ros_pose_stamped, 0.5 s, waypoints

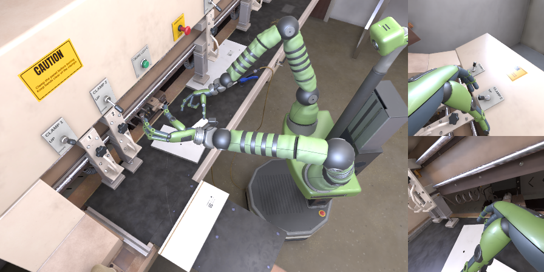R 692 -174 170, 40 68 -61, 88 -47 5, 79, tips 15 -24 142, 15 106 144, 6 34 81. L 814 130 546, 70 -70 17, -69 -71 -8, 80, tips 15 6 144, 23 -89 144, 6 -89 144. Camera 672 723 1278, -2 -56 -83, -100 6 -1
right_pose: {position: {x: 0.6923, y: -0.1742, z: 0.1695}, orientation: {x: -0.764, y: -0.473, z: -0.387, w: 0.208}}
right_gripper: {position: 0.0794}
right_thumb: {thumb_x: 0.0151, thumb_y: -0.0244, thumb_z: 0.1421}
right_index: {index_x: 0.0152, index_y: 0.1065, index_z: 0.1438}
right_middle: {middle_x: 0.0063, middle_y: 0.0336, middle_z: 0.0806}
left_pose: {position: {x: 0.8141, y: 0.1296, z: 0.5458}, orientation: {x: 0.583, y: -0.270, z: 0.719, w: 0.264}}
left_gripper: {position: 0.0802}
left_thumb: {thumb_x: 0.0151, thumb_y: 0.0065, thumb_z: 0.1436}
left_index: {index_x: 0.0229, index_y: -0.0886, index_z: 0.1437}
left_middle: {middle_x: 0.0060, middle_y: -0.0889, middle_z: 0.1435}

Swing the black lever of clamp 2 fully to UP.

right_pose: {position: {x: 0.7171, y: -0.1712, z: 0.0590}, orientation: {x: -0.798, y: -0.481, z: -0.317, w: 0.175}}
right_gripper: {position: 0.0792}
right_thumb: {thumb_x: 0.0152, thumb_y: -0.0245, thumb_z: 0.1422}
right_middle: {middle_x: 0.0063, middle_y: 0.0335, middle_z: 0.0813}
left_pose: {position: {x: 0.8752, y: 0.0817, z: 0.5050}, orientation: {x: 0.606, y: -0.220, z: 0.719, w: 0.261}}
left_gripper: {position: 0.0800}
left_thumb: {thumb_x: 0.0151, thumb_y: 0.0071, thumb_z: 0.1433}
left_index: {index_x: 0.0235, index_y: -0.0883, index_z: 0.1434}
left_middle: {middle_x: 0.0060, middle_y: -0.0890, middle_z: 0.1432}
